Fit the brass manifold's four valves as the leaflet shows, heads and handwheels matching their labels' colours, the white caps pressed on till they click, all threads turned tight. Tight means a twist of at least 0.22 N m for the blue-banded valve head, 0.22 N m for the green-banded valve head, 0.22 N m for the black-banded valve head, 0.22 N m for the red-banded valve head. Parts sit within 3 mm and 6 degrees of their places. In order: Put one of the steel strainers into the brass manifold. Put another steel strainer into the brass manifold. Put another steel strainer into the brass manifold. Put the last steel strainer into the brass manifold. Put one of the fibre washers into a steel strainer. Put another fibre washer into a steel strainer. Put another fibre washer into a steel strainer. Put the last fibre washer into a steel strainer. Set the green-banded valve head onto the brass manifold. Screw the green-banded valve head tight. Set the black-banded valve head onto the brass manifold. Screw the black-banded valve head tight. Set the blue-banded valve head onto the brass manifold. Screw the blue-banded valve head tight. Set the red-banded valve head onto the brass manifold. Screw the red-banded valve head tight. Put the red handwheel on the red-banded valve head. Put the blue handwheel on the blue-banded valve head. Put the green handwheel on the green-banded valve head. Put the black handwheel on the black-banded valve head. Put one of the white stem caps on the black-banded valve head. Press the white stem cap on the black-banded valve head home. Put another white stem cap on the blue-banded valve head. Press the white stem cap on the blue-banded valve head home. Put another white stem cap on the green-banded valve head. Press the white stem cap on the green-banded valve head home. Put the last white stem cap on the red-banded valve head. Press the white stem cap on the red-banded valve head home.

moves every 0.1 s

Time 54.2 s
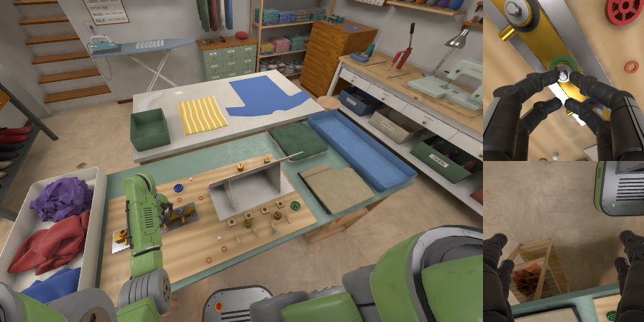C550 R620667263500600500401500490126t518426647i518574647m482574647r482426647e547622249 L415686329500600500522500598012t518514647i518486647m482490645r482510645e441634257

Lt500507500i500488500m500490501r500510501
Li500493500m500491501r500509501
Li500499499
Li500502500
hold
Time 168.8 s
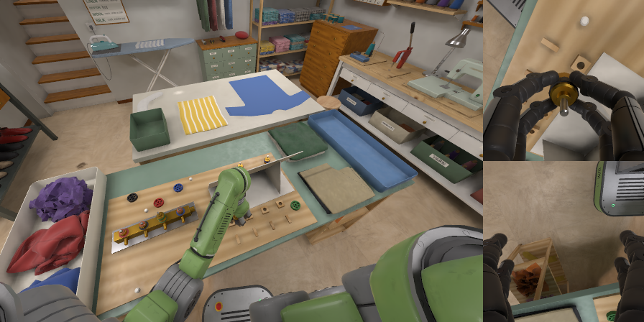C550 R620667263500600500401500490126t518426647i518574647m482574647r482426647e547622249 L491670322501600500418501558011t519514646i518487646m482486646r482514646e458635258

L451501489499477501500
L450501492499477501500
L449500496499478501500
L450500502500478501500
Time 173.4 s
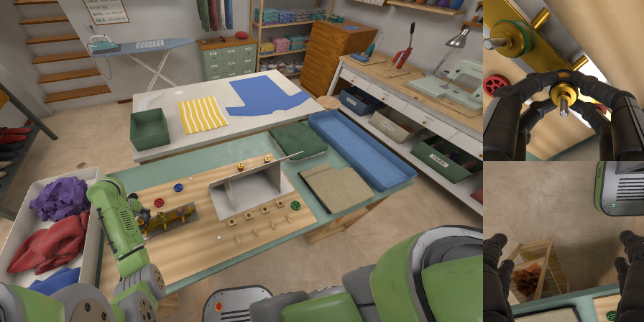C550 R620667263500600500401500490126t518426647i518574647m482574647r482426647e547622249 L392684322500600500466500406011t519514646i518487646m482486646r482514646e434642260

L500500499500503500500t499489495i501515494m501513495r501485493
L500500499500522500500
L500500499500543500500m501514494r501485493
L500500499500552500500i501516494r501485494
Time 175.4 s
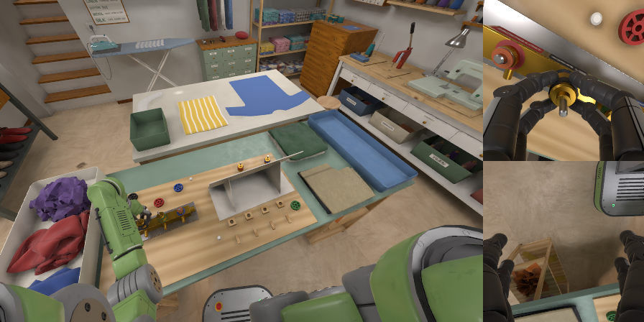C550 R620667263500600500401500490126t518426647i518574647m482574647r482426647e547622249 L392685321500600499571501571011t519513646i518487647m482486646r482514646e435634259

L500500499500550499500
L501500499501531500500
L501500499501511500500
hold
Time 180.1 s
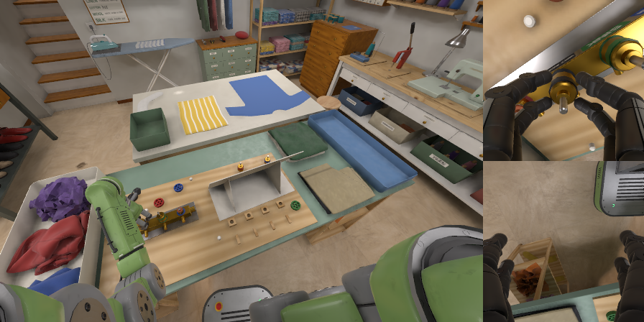C550 R620667263500600500401500490126t518426647i518574647m482574647r482426647e547622249 L392684322500600500598499481025t518521646i518480647m482479646r482521646e433644261

Lt500496500i500505500m500504500r500496500
L500499499500501500500i500505500m500504500r500496500
Lt500496500i500505500m500504500r500496500
Lt500496500i500505500m500504500r500496500
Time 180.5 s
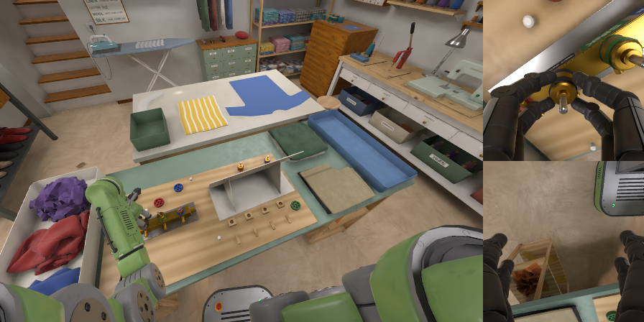C550 R620667263500600500401500490126t518426647i518574647m482574647r482426647e547622249 L392683322500600500598499480016t518516646i518484647m482483647r482517646e433644261

Li500501500m500505500r500496500
L500500499500505500500t500499500i500504499m500503499r500498499
L500500499500525500500t500495498i500510496m500509497r500492497
L500500499500547500500t500491496i500516493m500514494r500486494
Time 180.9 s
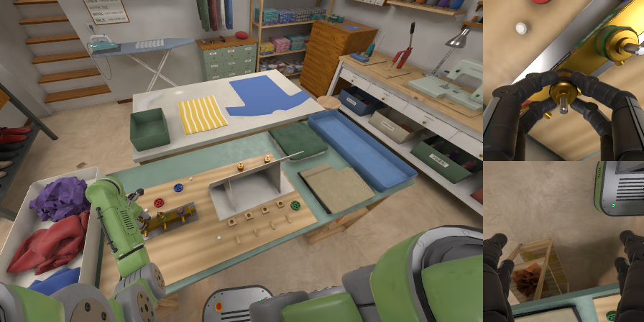C550 R620667263500600500401500490126t518426647i518574647m482574647r482426647e547622249 L392684322500600499589499455013t518515646i518486647m482485646r482516646e433643261

L500499499501557500500t500493497i500513495m500511496r500488496
L501499499501558500500t500492497i500513494m500511495r500487495
L501499499500559500500i500515494m500512495r500486495
L500499499500559500500t500491496i500515493m500513494r500485494
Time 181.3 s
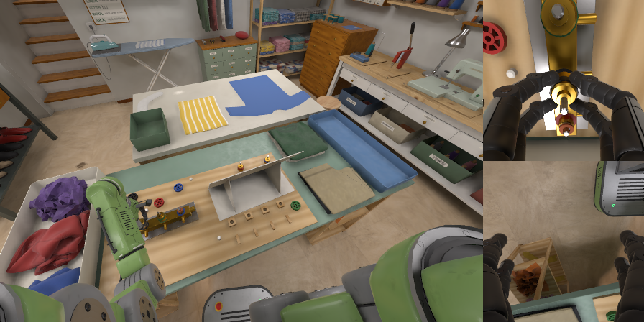C550 R620667263500600500401500490126t518426647i518574647m482574647r482426647e547622249 L392684322500600500522500402011t519514646i518487646m482486646r482515646e434643260

L500499499500559500500
L500499499500558500500
L500498499500558500500m500512495
L500498499500559500500
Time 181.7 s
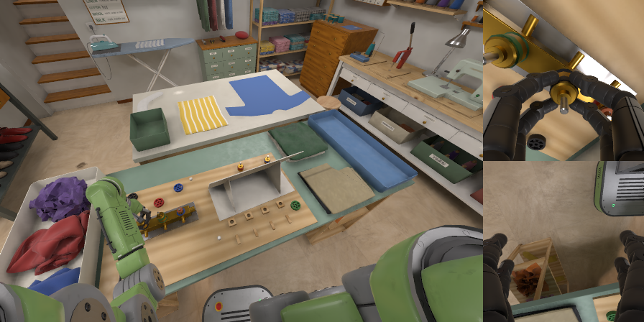C550 R620667263500600500401500490126t518426647i518574647m482574647r482426647e547622248 L392684321500600499438500421011t519514645i518487646m482487645r482515646e434641260

L500499499500559500500
L500498499501559500500
L500498499501559500500
L500499499500558500500
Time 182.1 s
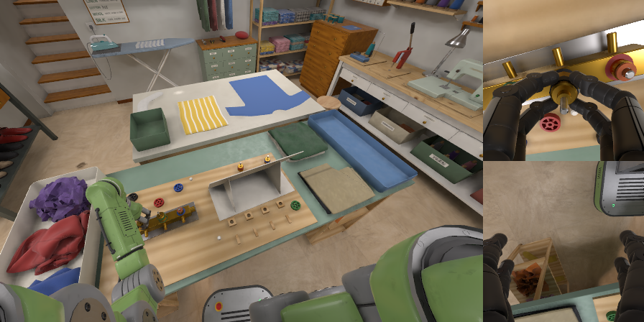C550 R620667263500600500401500490126t518426647i518574647m482574647r482426647e547622249 L392684321500600500400500499011t519514645i518487646m482487645r482515646e434640260

L500498500500558500500e499498500
L500498500500558500500
L500498500500559500500
L500499500500559500500
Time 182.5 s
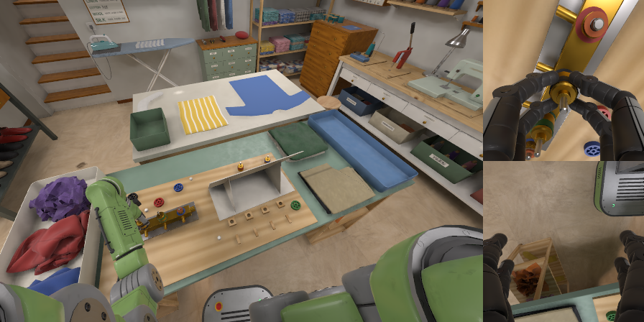C550 R620666263500600500401500490126t518426647i518574647m482574647r482426647e547621249 L392684321500600499436501577011t519513645i518487646m482486645r482515646e434638260

L500499500500559500500
L500498499501558500500
L501498499501558500500
L501498500500559500500
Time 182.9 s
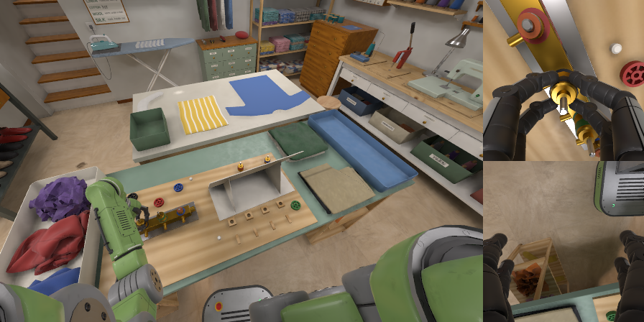C550 R620666263500600500401500490126t518426647i518574647m482574647r482426647e547621249 L392684321500600500518500598011t519513645i518487646m482486645r482514646e435636259

L501498500500559500500
L501498499500559500500
L501498499500559500500t499492497i501516493m501513495r501486494
L501499499500554500500
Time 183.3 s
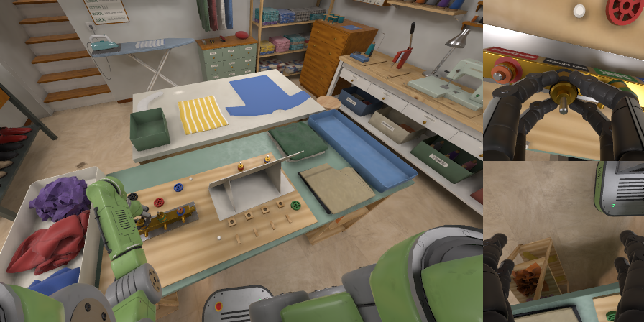C550 R620666263500600500401500490126t518426647i518574647m482574647r482426647e547621249 L392684321500600499588500548011t519513645i518487646m482486646r482514646e435633259

L501498499501533500500
L501498499501512500500
hold
hold
Lt499494497i501512495m501510496r501489495
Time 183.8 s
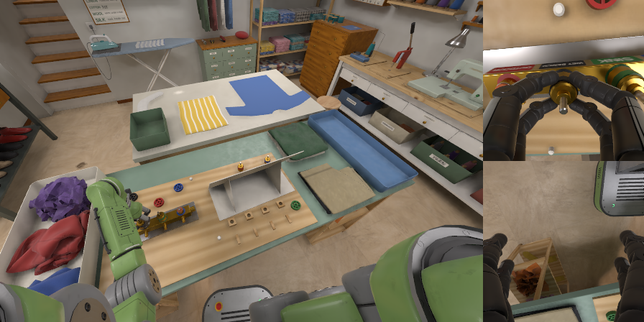C550 R620666263500600500401500490126t518426647i518574647m482574647r482426647e547621249 L392684321500600500596500529011t519513645i518487646m482486646r482514646e435632258

L501498499500499500500t500498499i500504499m500503499r500496499
Lt500501500i500499500m500499500r500501500
Lt500501500i500499500m500499500r500501500
L500499499500499500500t500502500i500499500m500499500r500502500
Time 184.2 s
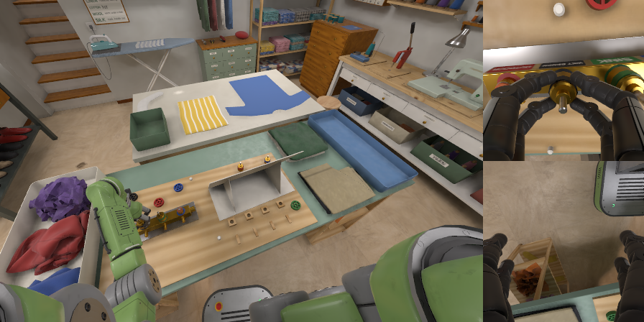C550 R620666263500600500401500490126t518426647i518574647m482574647r482426647e547621249 L392684322500600500595500530015t519515646i518484647m482484646r482516646e435632258

L500499499500495500500t500502500i500498500m500498500r500502500
L500499499500475500500t500506500i500493499m500495500r500506500
L500500499500453500500t500507500i500490499m500492499r500508500
L500500499500444500500t500506501i500493500m500494500r500506500
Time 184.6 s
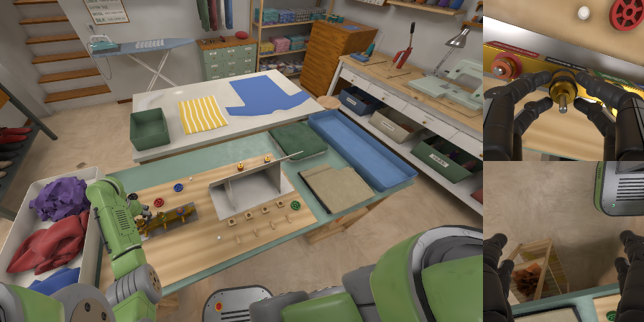C550 R620666263500600500401500490126t518426647i518574647m482574647r482426647e547621249 L392684322500600500570500571029t519522646i518477646m482478646r482522646e435633259

L500499499500442500500
L500499499500441500500t500502501
L500499499500441500500
L500500499500442500500
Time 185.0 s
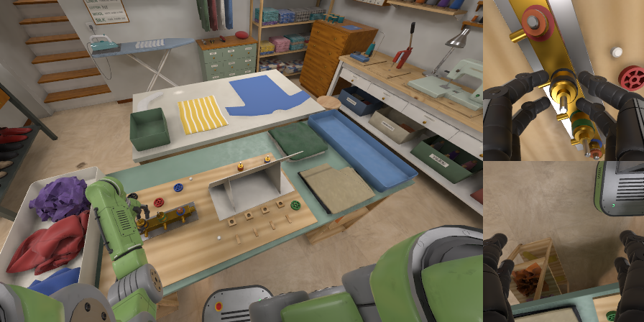C550 R620666263500600500401500490126t518426647i518574647m482574647r482426647e547621249 L392683321500600500489500599033t519524647i518475646m482476646r482524646e434636259

L500500500500442500500
L500500499500441500500
L500499499500441500500
L500499499500442500500
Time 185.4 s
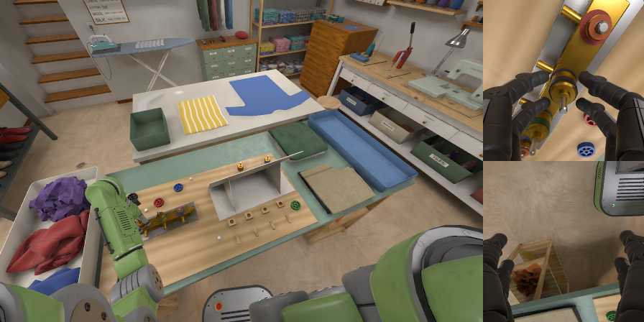C550 R620666263500600500401500490126t518426647i518574647m482574647r482426647e547621249 L392684321500600500416500554033t519524647i518475646m482476646r482524646e434638259

L501499499500442500500
L501500499500441500500
L500500500500442500500
L500500499500442500500
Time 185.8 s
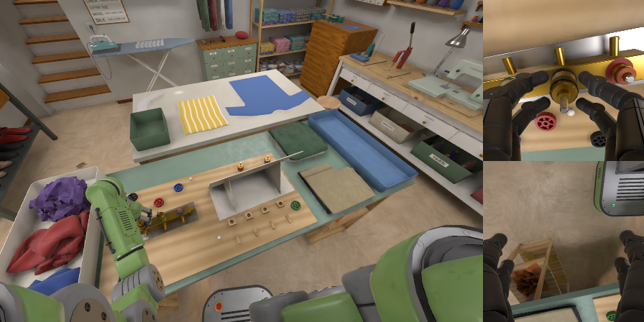C550 R620666263500600500401500490126t518426647i518574647m482574647r482426647e547621249 L392684322500600500405500469033t519524647i518475646m482476646r482524646e434640260

L500499499500441500500
L500499499500441500500
L500499499500442500500
L500500499500442500500
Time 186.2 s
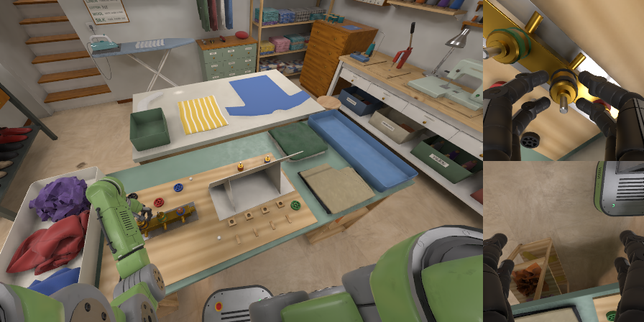C550 R620666263500600500401500490126t518426647i518574647m482574647r482426647e547621249 L392684321500600500464500407033t519524647i518475646m482476646r482524646e434642260

L500499499500442500500
L500499499500441500500
L500499499500441500500
L500500499500442500500
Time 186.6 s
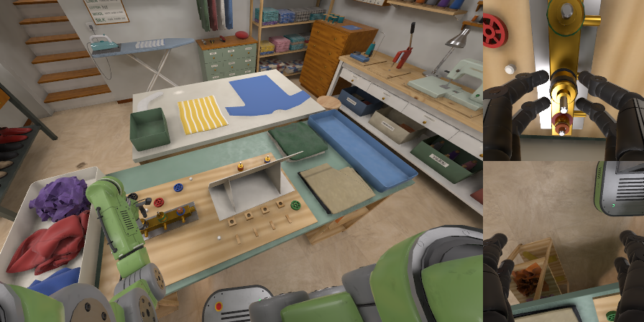C550 R620666263500600500401500490126t518426647i518574647m482574647r482426647e547621249 L392683321500600499550499413033t519524647i518475646m482476646r482524646e433643261

L500500499501441500500
L501500499501441500500
L501499499500446500500
L500499499500466500500
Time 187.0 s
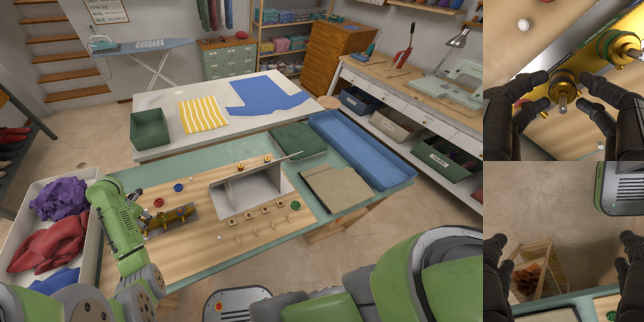C550 R620666263500600500401500490126t518426647i518574647m482574647r482426647e547621249 L392684322500600500597500477033t519524647i518475646m482476646r482524646e433644261

hold
hold
hold
Lt500494500i500505500m500504500r500496500
hold
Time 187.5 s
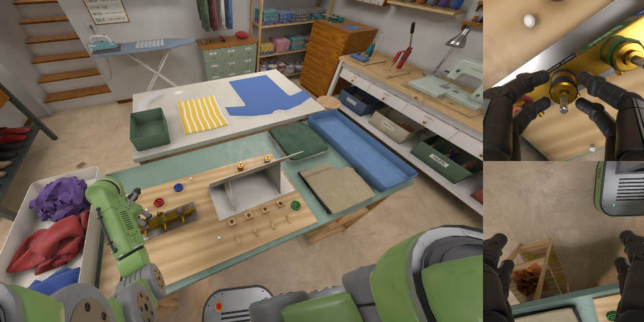C550 R620666263500600500401500490126t518426647i518574647m482574647r482426647e547621249 L392684322500600500598500481028t519521647i518477647m482477646r482523646e433644261

Lt500494499i500505500m500504500
Lt500494499i500505500m500504500r500496500
L501499499500501500500t500495500i500505500m500504500
Li500505500m500504500r500496500
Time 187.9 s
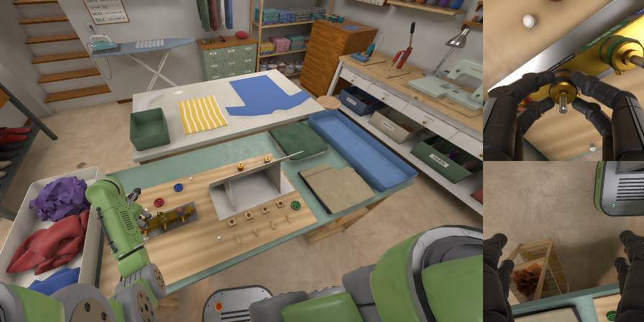C550 R620666263500600500401500490126t518426647i518574647m482574647r482426647e547621249 L392683322500600500598500480016t519515646i518483647m482482646r482518646e433644261

Lt500501500i500505500m500504500r500496500
L500500499500501500500i500502500m500499500
Li500500499m500499500r500496501
L500500499500505500500t500495499i500506498m500506498r500495499
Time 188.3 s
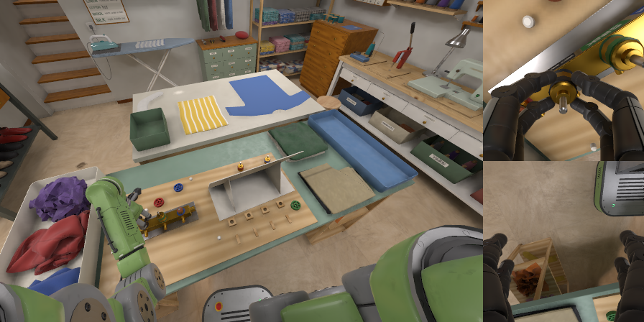C550 R620666263500600500401500490126t518426647i518574647m482574647r482426647e547621249 L392684322500600500598500479016t519516646i518484647m482482647r482516647e433644261

L500499499500525500500t500490497i500513495m500513496r500490496
L500499499500546500500r500490495
L500499499500556500500i500513495m500511496r500489495
L500499499500559500500t499492496i500514494m500511495r500487494
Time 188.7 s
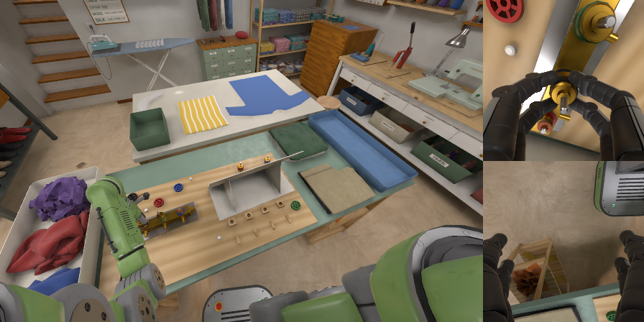C550 R620666263500600500401500490126t518426647i518574647m482574647r482426647e547621248 L392684321500600499562499422011t519513646i518486646m482486646r482515646e433643261

L500499499500559500500t499491496i500516494m500512495r500485494
L500499499500559500500t499490496i500516493m500513495
L500499499500559500500r500485494
L500499499500559500500
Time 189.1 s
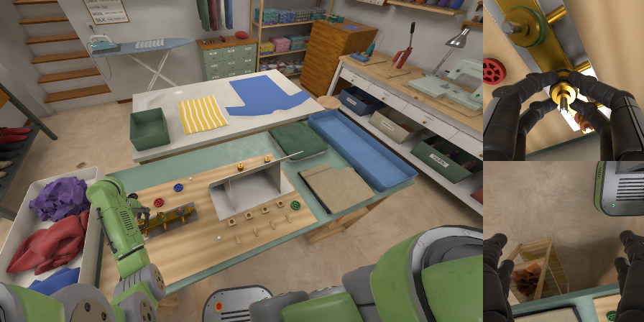C550 R620666263500600500401500490126t518426647i518574647m482574647r482426647e547621249 L392684321500600500489500401010t519512646i518487646m482486646r482515646e434642260

L500499499500558500500
L500499499500558500500
L500499499500559500500
L500499500500559500500
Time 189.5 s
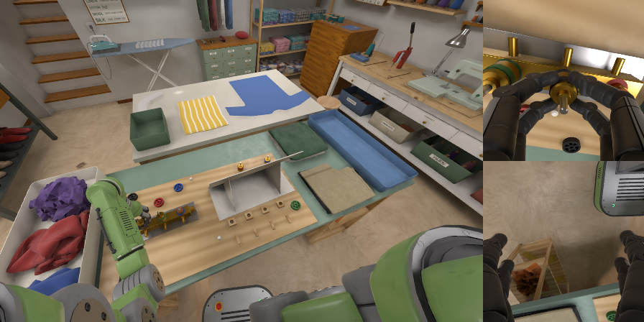C550 R620666263500600500401500490126t518426647i518574647m482574647r482426647e547621249 L392684321500600500411500455010t519512646i518487646m482486646r482515646e434641260

L500499500500558500500
L500499500500559500500
L500499500500559500500
L500499500500559500500e500498499
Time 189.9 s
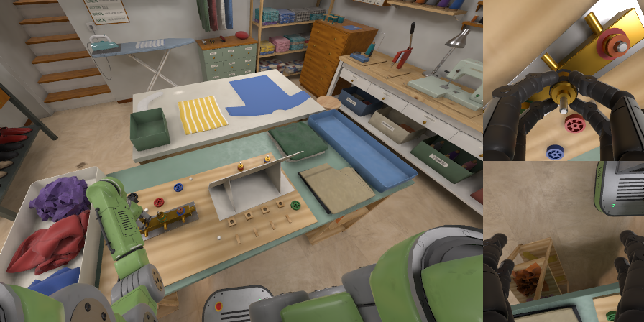C550 R620666263500600500401500490126t518426647i518574647m482574647r482426647e547621249 L392684322500600500409500541010t519512646i518486646m482486646r482515646e434639260

L500499500500558500500
L500498500500558500500
L501499500500559500500
L501499500500559500500
